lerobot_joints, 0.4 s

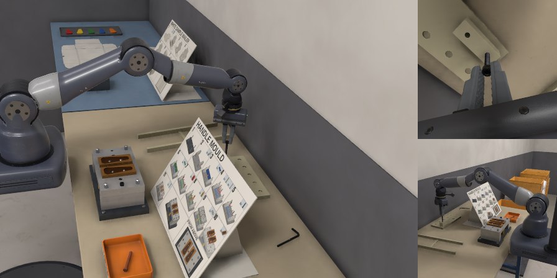R joints 2 74 27 0 79 116, 725 -21 110, -1 0 -100, -88 47 1, 12. Torso joints 595. Base. Camera 159 -1294 899, 32 81 -49, 94 -32 7
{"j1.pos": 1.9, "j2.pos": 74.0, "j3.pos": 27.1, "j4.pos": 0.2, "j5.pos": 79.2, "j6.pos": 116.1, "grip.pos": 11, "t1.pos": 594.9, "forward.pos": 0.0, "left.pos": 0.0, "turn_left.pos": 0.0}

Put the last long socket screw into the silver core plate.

{"j1.pos": 1.9, "j2.pos": 73.5, "j3.pos": 26.7, "j4.pos": 0.2, "j5.pos": 80.1, "j6.pos": 116.0, "grip.pos": 0, "t1.pos": 594.9, "forward.pos": 0.1, "left.pos": 0.1, "turn_left.pos": 0.0}
